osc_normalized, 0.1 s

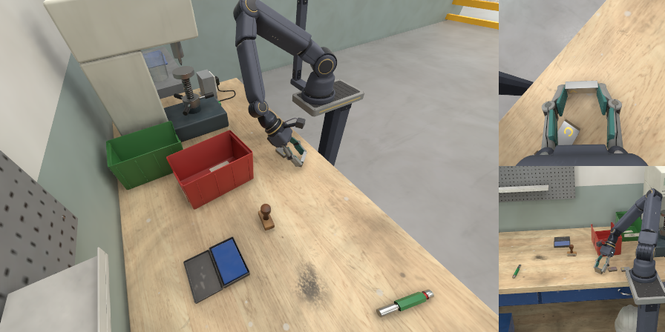R 327 196 33, -45 46 -76, 76 65 -5, 49. Camera 710 666 596, -26 -65 -71, -90 44 -7

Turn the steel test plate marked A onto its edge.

[0.002, -0.001, -0.012, 0.058, 0.023, 0.017, 0.17]
